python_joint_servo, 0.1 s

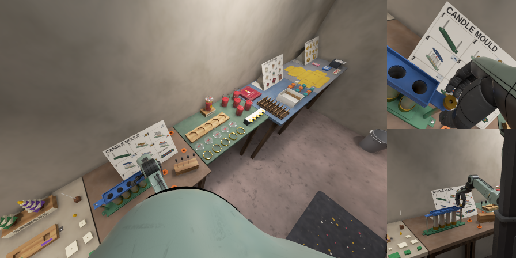R joints -23 -5 113 3 -71 -5, 492 210 170, 0 0 -100, 88 47 0, 41, tips 19 26 149, 31 86 151, 8 86 150, -13 49 77. Torso joints 825. Base. Camera 105 -13 999, 62 -11 -78, -17 -99 0
arm.servo_j([-0.407, -0.084, 1.968, 0.053, -1.239, -0.081])
arm.gripper.move(0.041)
arm.move_thumb(0.019, 0.026, 0.149)
arm.move_index(0.031, 0.086, 0.151)
arm.move_middle(0.008, 0.086, 0.150)
arm.move_ring(-0.013, 0.049, 0.077)
torso.move(0.825)
base.move(0.000, 0.000, 0.000)

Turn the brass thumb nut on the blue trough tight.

arm.gripper.move(0.040)
arm.move_thumb(0.020, 0.026, 0.149)
arm.move_index(0.031, 0.086, 0.150)
arm.move_ring(-0.013, 0.048, 0.080)
